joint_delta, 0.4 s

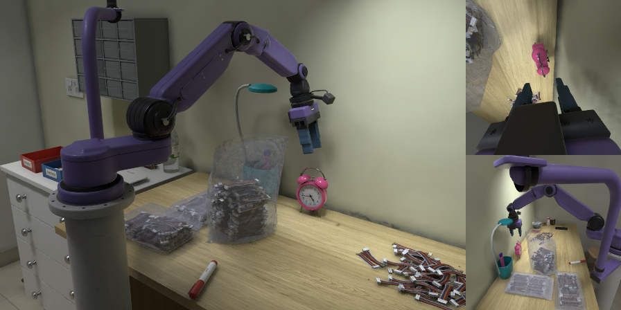R joints -28 -12 52 66 -17 57 -93, 548 349 212, 22 -14 -97, 62 79 3, 50. Camera 201 -826 564, 9 95 -30, 100 -10 0

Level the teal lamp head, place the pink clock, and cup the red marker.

R496501520483512516488500
